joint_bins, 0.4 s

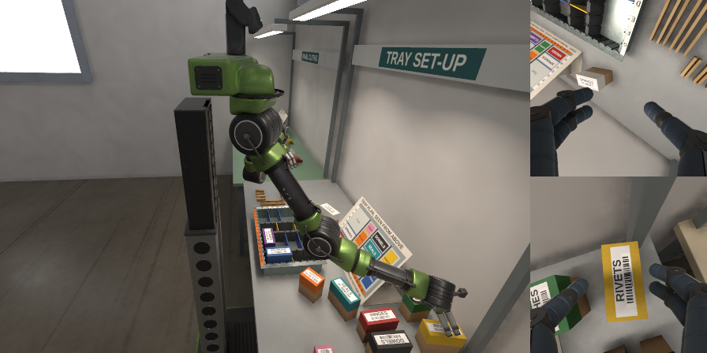R joints 27 30 52 49 -72 53, 698 -428 994, 49 -12 -87, -23 -97 0, 70, tips 0 -44 145, 12 43 147, -12 43 147. L joints 57 4 118 0 -106 -126, 350 501 1135, 35 -42 -84, -20 84 -50, 59, tips 0 39 145, 12 -38 147, -12 -38 146. Torso joints 842. Base. Camera 27 -919 1791, 11 89 -45, 99 -11 2

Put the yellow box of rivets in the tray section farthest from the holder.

131 146 74 141 146 93 139 128 129 128 128 126 128 128 126 128 128 128 128 128 128 128 121 128 128 128 128 128 128 128 128 128 128 128 128 128
